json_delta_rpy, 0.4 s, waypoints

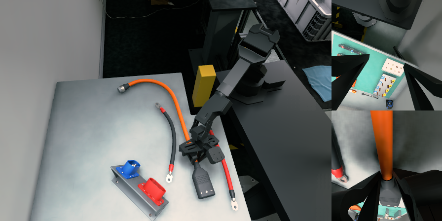R 445 -146 17, 13 37 -92, -97 -16 -20, 21. L 301 470 300, 0 1 -100, -3 100 1, 66. Camera 651 110 835, -16 -53 -84, -97 25 2

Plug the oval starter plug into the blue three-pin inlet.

{"right": {"position": {"x": 0.0, "y": 0.1, "z": 2.4}, "rotation": {"roll": -1.1, "pitch": 0.2, "yaw": 0.0}, "grip": 0.18}, "left": {"position": {"x": 0.2, "y": -0.3, "z": 0.1}}}
